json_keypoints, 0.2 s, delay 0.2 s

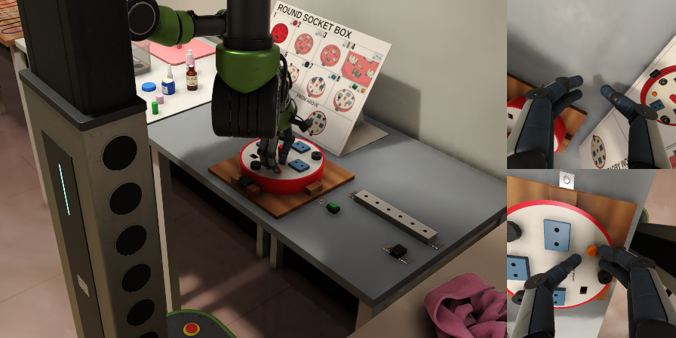R 306 -39 77, -9 -7 -99, -96 -27 11, 24, tips 0 -24 145, 12 18 146, -12 17 146. L 456 239 68, -20 -7 -98, 92 34 -21, 26, tips 0 22 145, 12 -21 147, -12 -21 147. Base. Camera -493 -922 836, 53 65 -55, 77 -63 1
{"right": {"points": [317.0, -30.8, 196.2, 326.9, -33.0, 74.6, 284.5, -44.8, 79.5], "thumb": [0.0, -23.6, 145.4], "index": [11.5, 18.4, 146.4], "middle": [-11.5, 17.1, 146.0]}, "left": {"points": [479.8, 247.9, 185.7, 477.2, 246.6, 63.5, 435.1, 231.3, 73.2], "thumb": [0.0, 22.3, 145.4], "index": [11.5, -20.7, 146.6], "middle": [-11.5, -20.6, 146.6]}, "base": [0.0, 0.0, 0.000]}

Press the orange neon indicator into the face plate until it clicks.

{"right": {"points": [311.5, -38.8, 211.3, 317.1, -39.4, 89.7, 278.3, -50.3, 94.8], "thumb": [0.0, -19.6, 145.4], "index": [11.5, 18.0, 146.5], "middle": [-11.5, 18.2, 146.0]}, "left": {"points": [479.4, 247.7, 185.9, 476.9, 246.5, 63.8, 434.8, 231.2, 73.4], "thumb": [0.0, 22.0, 145.3], "index": [11.5, -20.6, 146.6], "middle": [-11.5, -20.7, 146.6]}}
